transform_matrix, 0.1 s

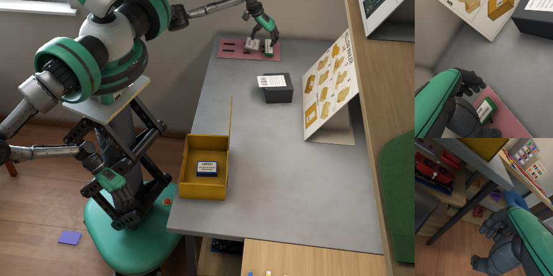R 157 -228 745, 19 -9 -98, 98 -8 19, 40, tips 15 19 124, 21 75 125, 4 75 126, -13 75 122, -27 77 109. L 291 717 918, -19 12 -97, -97 -15 17, 77, tips 15 -1 124, 21 -92 125, 5 -93 125, -13 -93 121, -28 -94 107. Base. Camera 892 -953 2000, -34 63 -70, 89 47 -1
right matrix: 0.092 0.978 0.187 0.157 0.993 -0.077 -0.089 -0.228 -0.073 0.194 -0.978 0.745; gripper: 0.040; thumb: 0.015 0.019 0.124; index: 0.021 0.075 0.125; middle: 0.004 0.075 0.126; ring: -0.013 0.075 0.122; little: -0.027 0.077 0.109
left matrix: 0.128 -0.974 -0.189 0.291 -0.981 -0.152 0.121 0.717 -0.147 0.170 -0.974 0.918; gripper: 0.077; thumb: 0.015 -0.001 0.124; index: 0.021 -0.092 0.125; middle: 0.005 -0.093 0.125; ring: -0.013 -0.093 0.121; little: -0.028 -0.094 0.107
base: 0.000 0.000 0.000

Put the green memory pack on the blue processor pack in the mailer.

right matrix: 0.092 0.978 0.186 0.157 0.993 -0.077 -0.088 -0.228 -0.072 0.192 -0.979 0.745; thumb: 0.015 0.020 0.124; little: -0.028 0.077 0.109
left matrix: 0.354 -0.926 -0.130 0.289 -0.900 -0.375 0.221 0.792 -0.253 0.039 -0.967 0.911; thumb: 0.016 -0.001 0.124; little: -0.027 -0.094 0.107
